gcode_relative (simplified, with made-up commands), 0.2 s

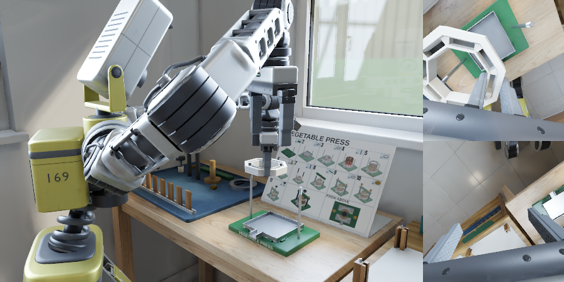R 330 -301 404, 0 0 -100, 0 100 0, 110. L 481 17 219, -1 0 -100, -36 -93 0, 23. Base. Camera 42 -881 535, 28 93 -22, 96 -29 -2

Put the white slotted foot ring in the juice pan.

T2 G91 G1 X10.3 Y-22.0 Z-26.7 A0.0 B0.0 C0.3 S0.0
